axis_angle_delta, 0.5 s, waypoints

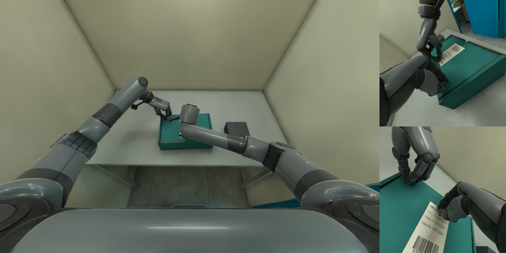R 580 22 105, 7 0 -100, 100 4 7, 0, tips 16 41 122, 24 52 125, 6 49 124, -13 42 58. L 597 143 105, -7 -10 -99, 4 99 -10, 0, tips 17 -41 122, 24 -53 125, 6 -49 123, -13 -41 61. Base. Head 0 54. Camera 122 0 678, 58 0 -81, 0 -100 0

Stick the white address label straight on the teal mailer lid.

right position: -4.3 -0.2 -0.3; rotation: -0.77 0.58 -0.27 0.1; thumb: 0.2 1.6 -0.6; index: -0.1 -0.9 -0.4; middle: 0.0 -0.7 -0.4; ring: 0.0 0.1 -0.1
left position: 0.0 0.1 -0.3; rotation: 0.34 0.91 0.25 0.2; thumb: 0.4 -2.9 -1.4; index: -0.1 1.6 -0.8; middle: 0.0 1.2 -0.7; ring: 0.0 0.0 -0.3
base: 0.0 0.0 0.0
